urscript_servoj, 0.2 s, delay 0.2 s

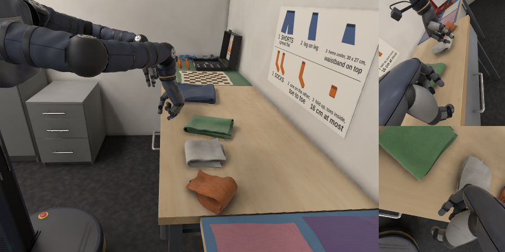R joints 82 11 -92 68 75 -84 77, 578 -14 244, -46 11 -88, 83 -30 -47, 12, tips 15 28 124, 15 66 126, 7 43 74, -10 40 66, -22 39 60. L joints 53 68 -63 99 116 -47 -55, 517 250 279, 11 -24 -97, -40 88 -26, 22, tips 15 -21 124, 15 -73 125, 6 -43 74, -10 -40 66, -21 -39 60. Torso joints 758. Base. Camera 567 -874 624, 11 89 -45, 99 -10 4
servoj([1.4285, 0.1934, -1.6105, 1.1924, 1.3033, -1.4632, 1.3477]) # right
rq_move(223) # right
set_thumb([0.015, 0.028, 0.124]) # right
set_index([0.015, 0.066, 0.126]) # right
set_middle([0.007, 0.043, 0.074]) # right
set_ring([-0.010, 0.040, 0.066]) # right
set_little([-0.022, 0.039, 0.060]) # right
servoj([0.9278, 1.1876, -1.0985, 1.7330, 2.0296, -0.8131, -0.9557]) # left
rq_move(196) # left
set_thumb([0.015, -0.021, 0.124]) # left
set_index([0.015, -0.073, 0.125]) # left
set_middle([0.006, -0.043, 0.074]) # left
set_ring([-0.010, -0.040, 0.066]) # left
set_little([-0.021, -0.039, 0.060]) # left
set_torso([0.758])
set_base([0.000, 0.000, 0.0000])

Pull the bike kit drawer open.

set_thumb([0.015, 0.028, 0.125]) # right
set_ring([-0.010, 0.041, 0.066]) # right
set_little([-0.021, 0.039, 0.059]) # right
rq_move(130) # left
set_thumb([0.015, -0.002, 0.126]) # left
set_index([0.017, -0.093, 0.127]) # left
set_middle([0.004, -0.053, 0.106]) # left
set_ring([-0.011, -0.042, 0.093]) # left
set_little([-0.020, -0.036, 0.073]) # left
set_base([0.000, 0.000, -0.0002])
